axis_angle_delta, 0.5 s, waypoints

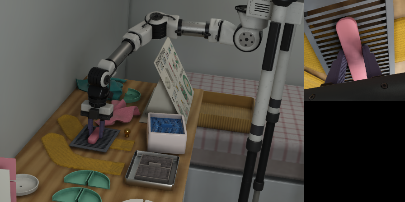R 654 420 26, 0 1 -100, -98 -22 -1, 29. Base. Camera -194 1901 870, 36 -85 -38, -90 -42 8

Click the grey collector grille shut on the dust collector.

position: -1.2 -0.6 6.2; rotation: 0.04 -0.02 1.00 1.6; gripper: 0.0
base: 0.0 0.0 0.0
